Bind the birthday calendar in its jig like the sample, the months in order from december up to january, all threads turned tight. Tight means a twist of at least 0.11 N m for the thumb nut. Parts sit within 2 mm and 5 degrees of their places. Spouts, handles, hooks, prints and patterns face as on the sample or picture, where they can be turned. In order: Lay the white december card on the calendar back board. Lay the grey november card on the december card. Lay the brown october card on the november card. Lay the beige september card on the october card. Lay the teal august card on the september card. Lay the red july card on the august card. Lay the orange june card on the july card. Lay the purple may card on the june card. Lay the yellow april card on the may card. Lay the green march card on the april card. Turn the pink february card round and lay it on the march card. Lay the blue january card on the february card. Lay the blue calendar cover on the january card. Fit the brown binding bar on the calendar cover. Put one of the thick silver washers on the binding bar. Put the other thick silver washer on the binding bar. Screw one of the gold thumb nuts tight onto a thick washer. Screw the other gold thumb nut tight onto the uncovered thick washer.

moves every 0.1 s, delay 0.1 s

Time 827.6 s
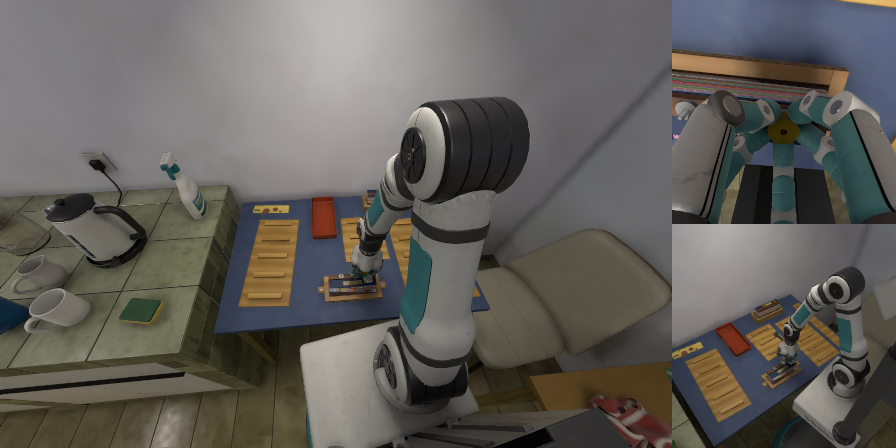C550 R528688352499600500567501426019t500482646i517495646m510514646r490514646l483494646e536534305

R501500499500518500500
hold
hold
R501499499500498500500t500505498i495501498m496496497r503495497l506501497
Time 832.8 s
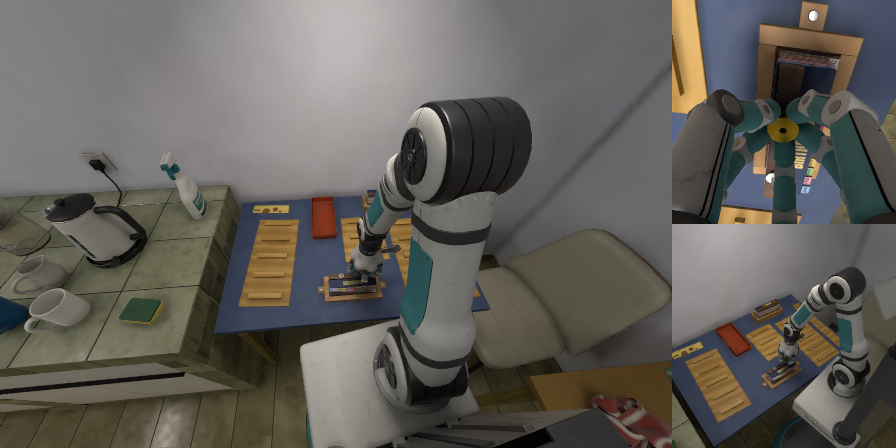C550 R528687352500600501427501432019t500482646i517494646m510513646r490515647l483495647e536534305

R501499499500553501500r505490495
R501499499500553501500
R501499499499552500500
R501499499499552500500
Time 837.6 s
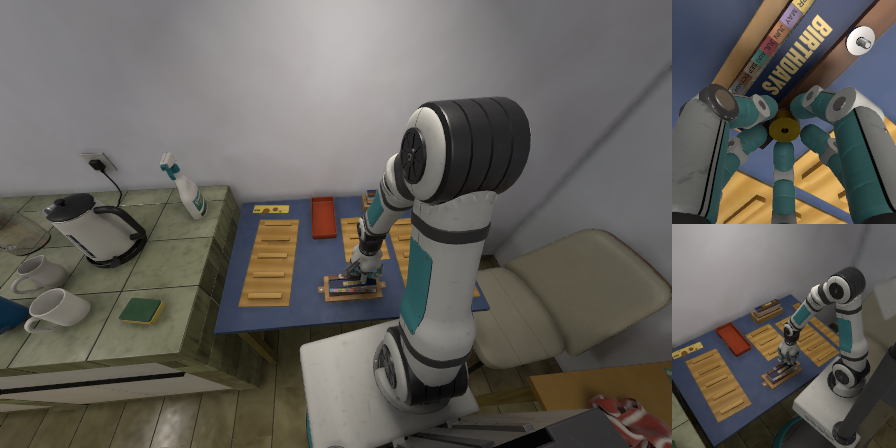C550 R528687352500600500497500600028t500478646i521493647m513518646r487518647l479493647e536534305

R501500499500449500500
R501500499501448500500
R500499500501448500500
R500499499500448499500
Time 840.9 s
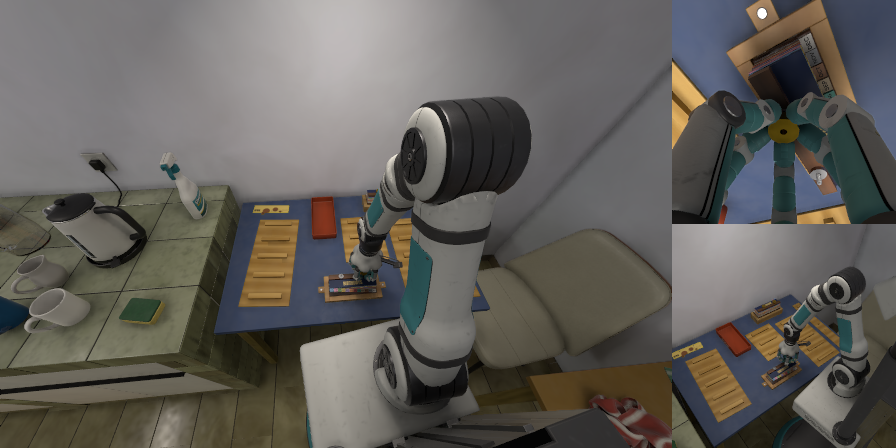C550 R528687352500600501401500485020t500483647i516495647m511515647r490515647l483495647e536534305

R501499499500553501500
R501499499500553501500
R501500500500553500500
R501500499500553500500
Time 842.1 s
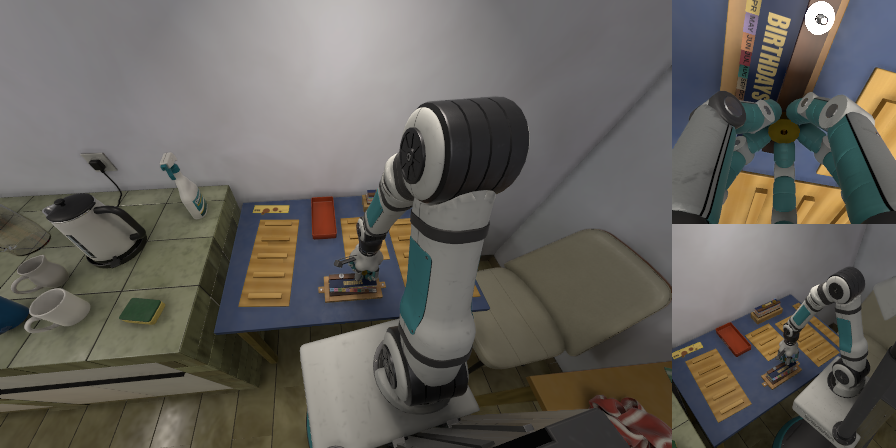C550 R528688352500600501562499578020t500483647i516495647m511514647r490515646l483495647e536534305

R501500499500553500500
R501500499500553500500
R501500499500553501500
R501500498500553501500
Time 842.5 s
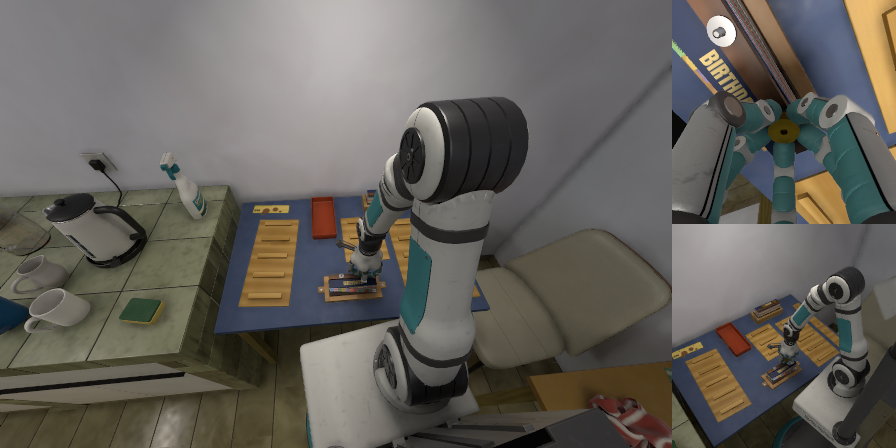C550 R528688352500600501600500501020t500483647i516495647m511515647r490514646l483494647e536534305

R501500498500553500500
R501500498500553500500
R501500499500549500500
R501500499500531500500
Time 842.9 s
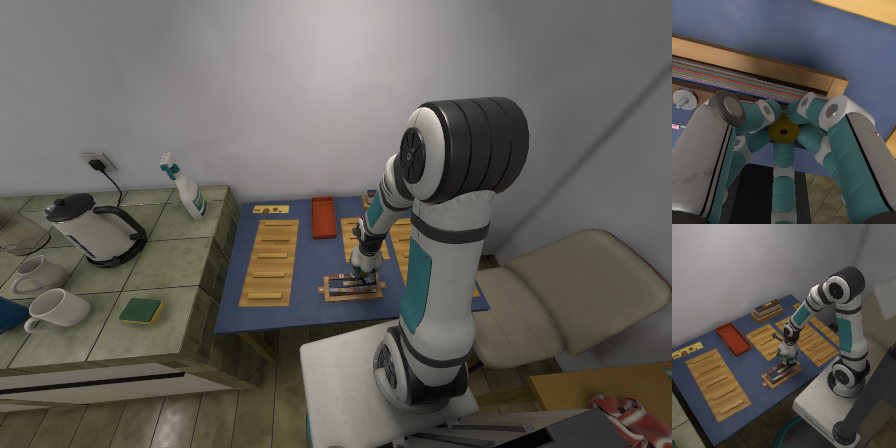C550 R528688352500600501571501429019t500482647i516495647m511515646r489514646l483494647e536534305

hold
hold
hold
R500500499500507500500t500508496i488503493m492492494r506491495l511504494
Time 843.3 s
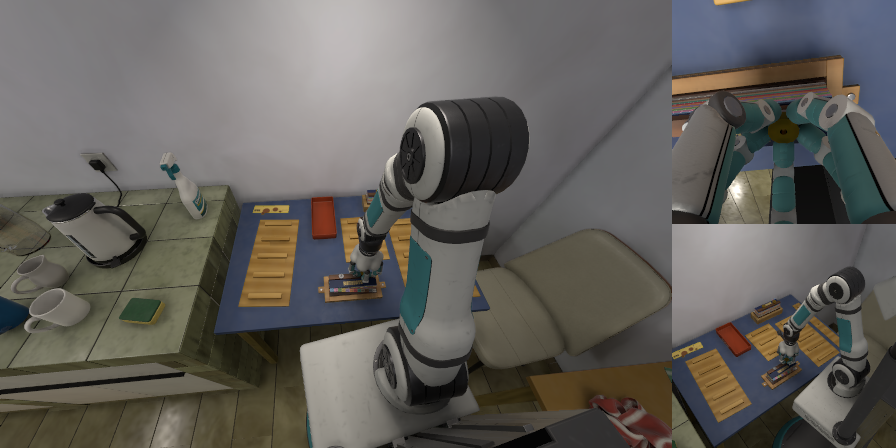C550 R528688352500600501557501418019t500482647i516495647m511515646r489514646l483494647e536534305

R500500499500514501500i487503493
R501500499500517501500m492491494
R501500499500516500500r506490494
R501500499500510500500t500508495
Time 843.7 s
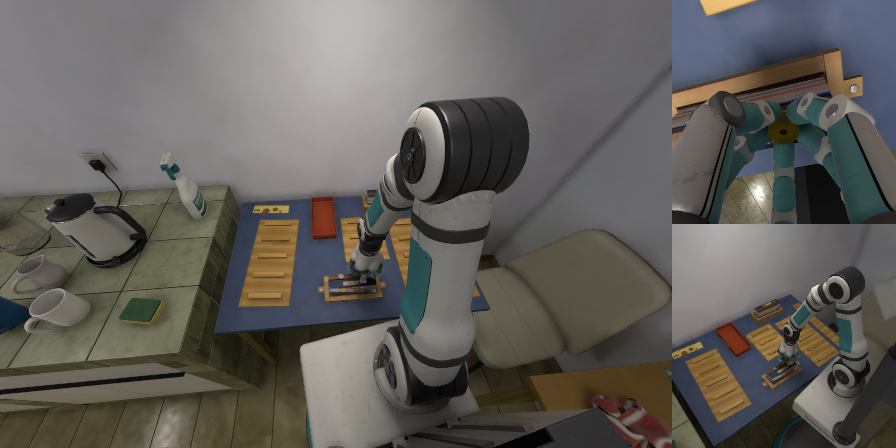C550 R528688352499600501539501408019t500483647i516495647m510514646r489514646l483494647e536534305

Rl511505494
hold
hold
R501500499500499500500t500504498i494502497m496496497r503495497l506502497
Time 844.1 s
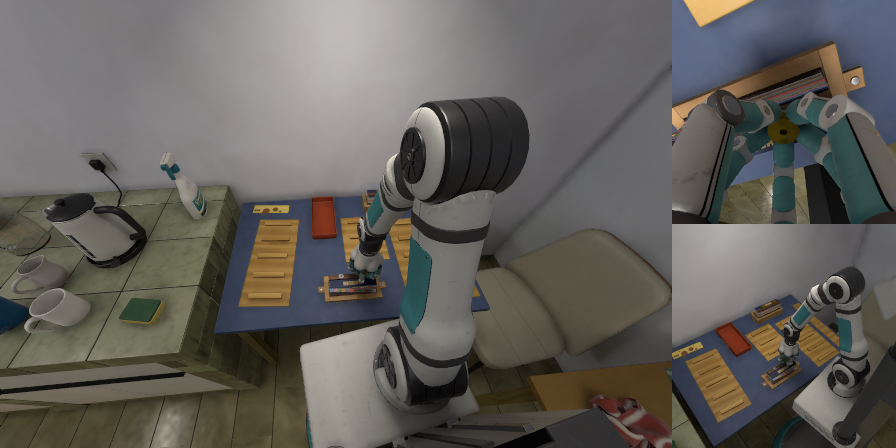C550 R528688352500600501534501406019t500483646i516495647m510514646r489514646l483494647e536534305

R501500499500498500500t500500501i499500500m500499500r500499500l501500500
R501500499500497500500t500499500i501500500m500501500r500501500l499500500
R501500499500494500500m500501500r500501500
R501501499500477500500t500499499i501500499m501501499l499500499
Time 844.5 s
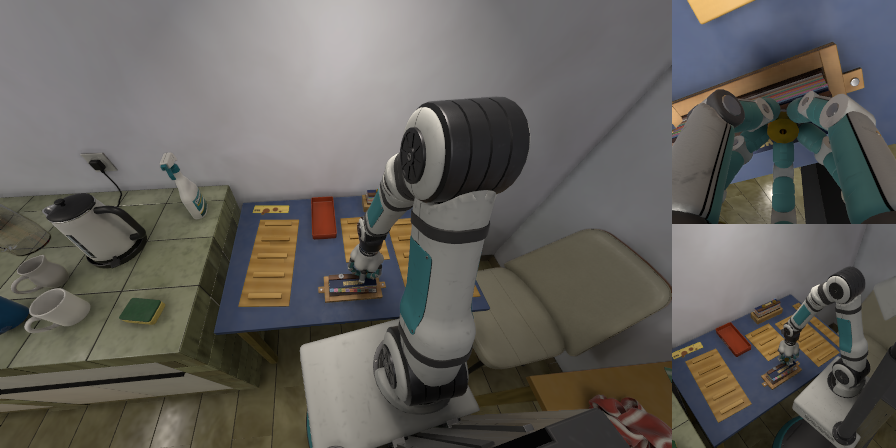C550 R528688352500600501537501407022t500481647i517495647m511515647r489515647l481493647e536534305

R501500499500459500500m501501500r499501500
R500499499500450499500t500497500i502498500m502502500r498502500l498500500
R500499499500448499500i502498500l498500500
R501499500500448500500r499501500
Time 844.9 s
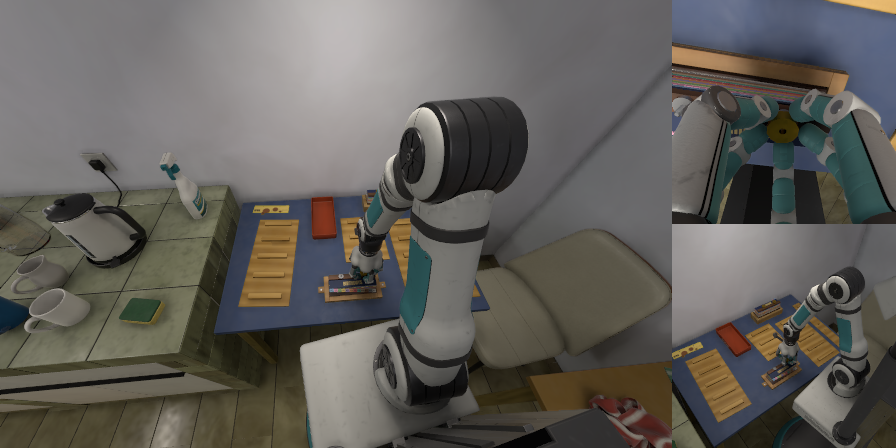C550 R528688352500600500584500445026t500478646i519494647m512517646r487516646l480493647e536534305

R501499500500448500500i502499500
R501499499500448500500r500501500
R501500499500448500500
R501500500500449500500
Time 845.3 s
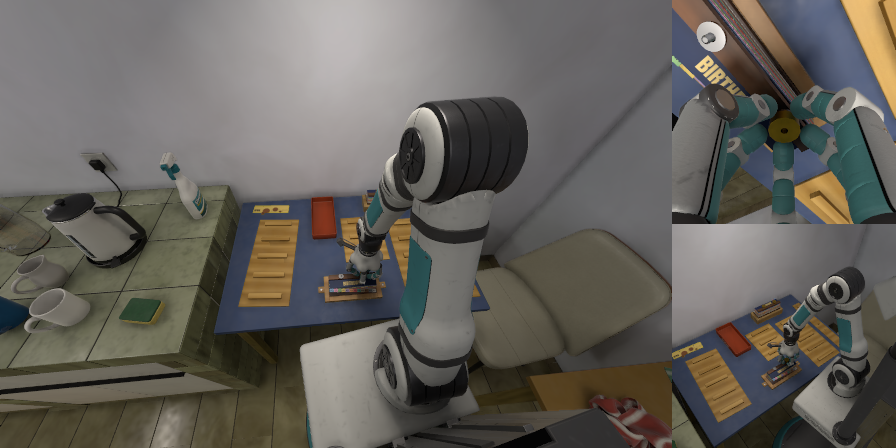C550 R528688352500600500595500530028t500478647i521493647m513518646r487518647l479493647e536534306

R501499500500449500500
R501499499500448500500
R501499499500448500500
R501499499500448500500
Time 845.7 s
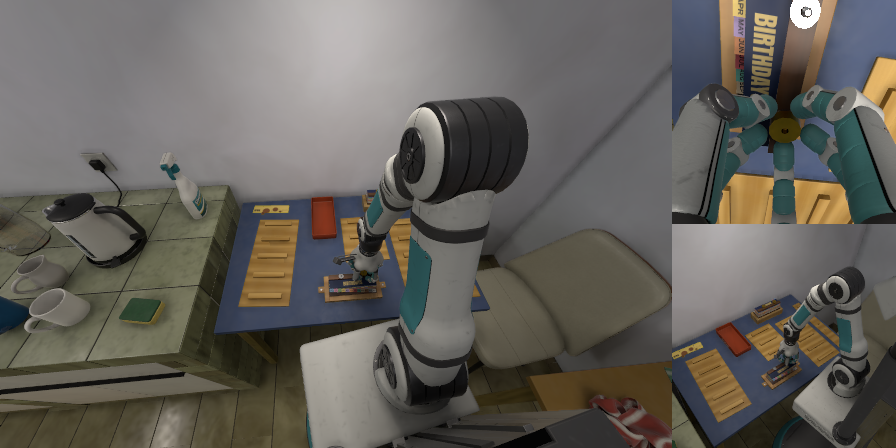C550 R528688352500600500556500583028t500478647i521493647m513518646r487518647l479493647e536534305

R501499500500448500500
R501499499500449500500
R500500499500449500500
R500500499501448500500
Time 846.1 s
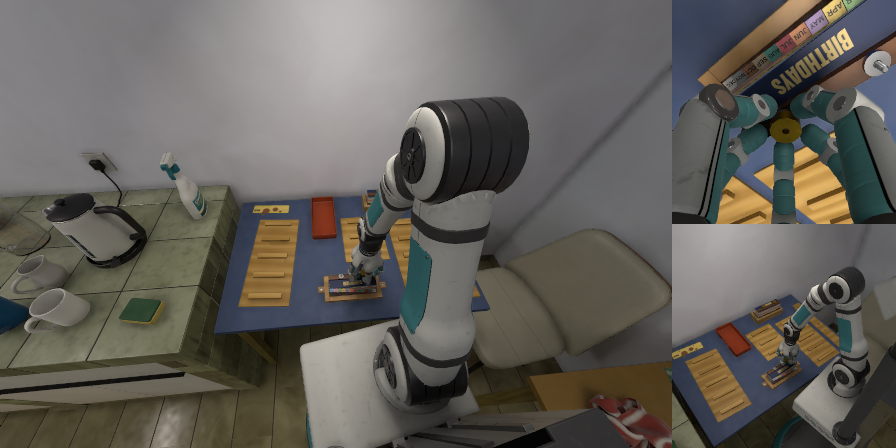C550 R528688351500600500472500596028t500478647i521493647m513518646r487518647l479493647e536534305

R501499500501448500500
R501499499500448499500
R501499499500448499500
R501499499500448500500
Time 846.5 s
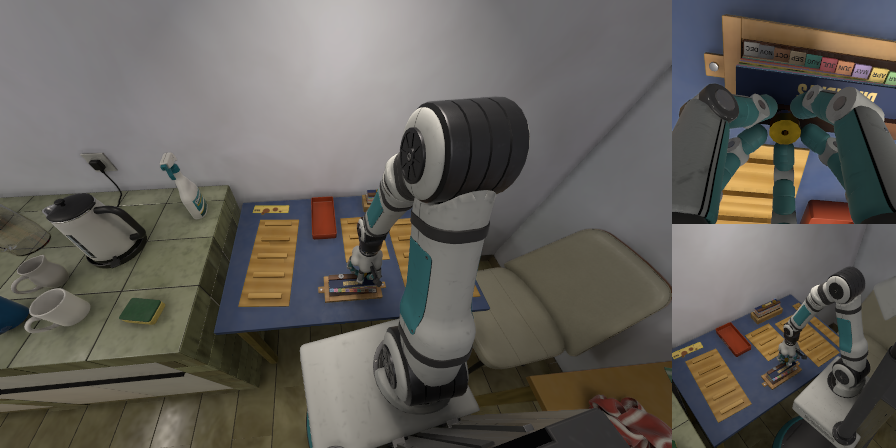C550 R528688351500600501417500556028t500478647i521493647m513518646r487518647l479493647e536534305

R501499500500449500500
R501499500500449500500
R501500499500448500500
R501500499501448500500
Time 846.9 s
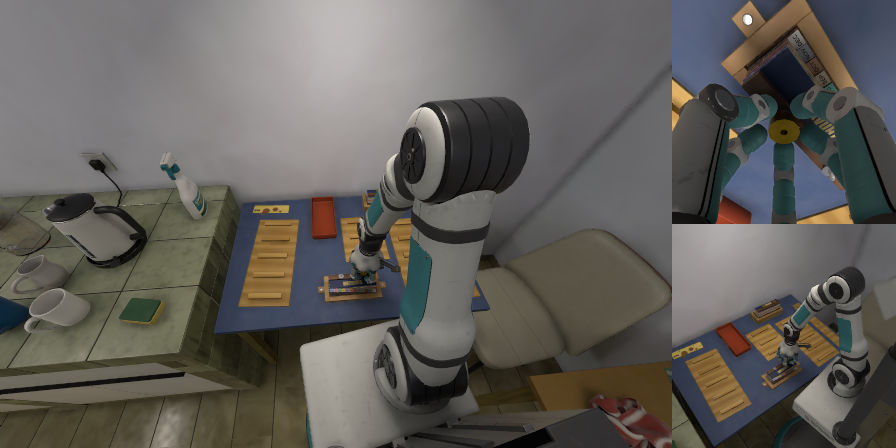C550 R528688352500600500404500473028t500478647i521493647m513518646r487518647l479493647e536534305

R501499499501448499500
R501499499500448499500
R501499499500448500500
R501499500500448500500
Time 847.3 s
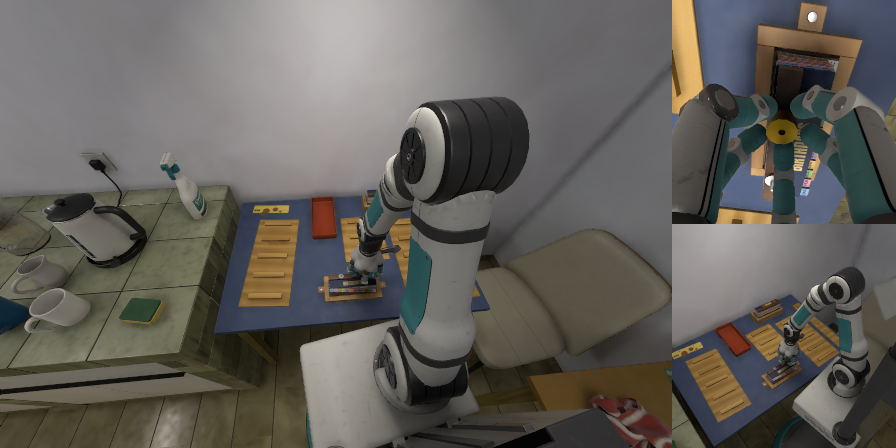C550 R528688351500600500443500418028t500478647i521493647m513518646r487518647l479493647e536534305

R501499499500452500500
R500499499500470500500
hold
hold
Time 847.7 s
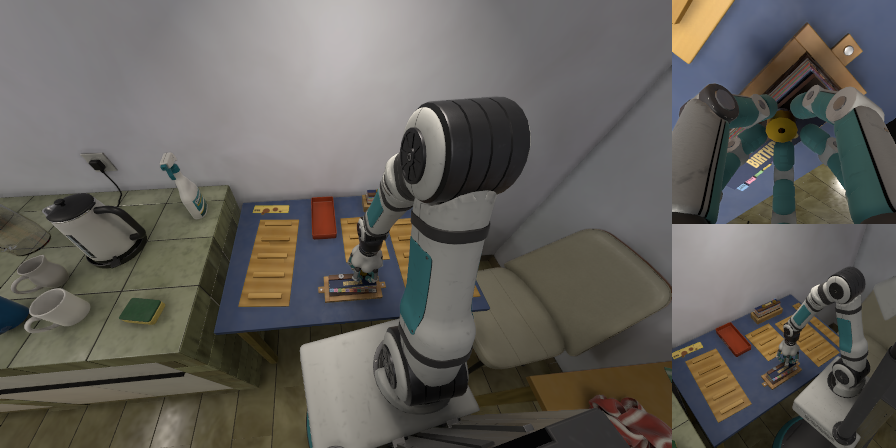C550 R528687351500600500495500400028t500478647i521493647m513518646r487518647l479493647e536534305

hold
Rt500503500i496501500m498498500r502497500l504501500
R501500500500502500500t500505500i494502500m497496500r503496500l505502500
R501500500500503500500t500505500r503496500l505502500
R501499499500503500500t500505500i494502499m497496500r503496500l501500499
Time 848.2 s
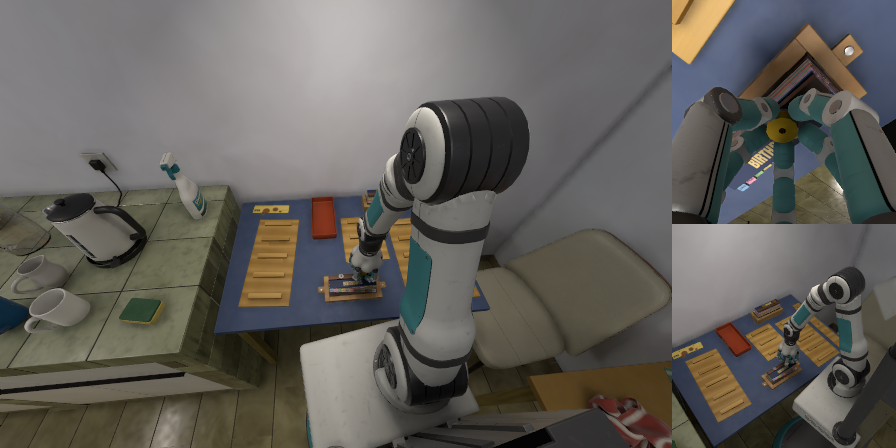C550 R528687352500600500492500400022t500481647i518494648m511515647r489516647l482494647e536534305

R501499499500503500500t500499500i499500499m497496500r500500499
R501500499500506500500t500503498i495502497m498497498r503496497l506501497
R501500499500524500500t500507496i490504495m496494496r505492495l511503496
R501500499500542501500t500506497i492503496m497496496r504493496l509503496
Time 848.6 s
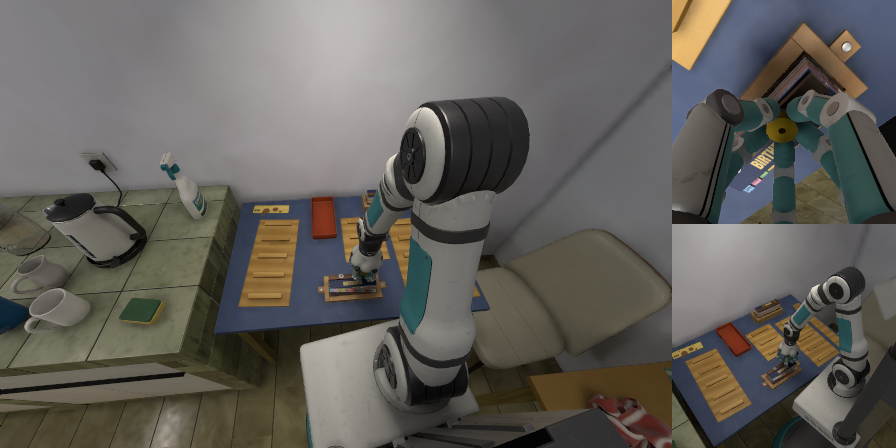C550 R528687351500600500483500402020t500481647i517494647m510513647r489515647l481494647e536534305

R501499499500551501500i492503496m496496497r504493497l509502496
R501499499500553500500t500506497i491504495m495495496r505492496l510502495
R501500499500553500500t500507497i490504495m495494496l511502495
R501500499500553500500r506491495
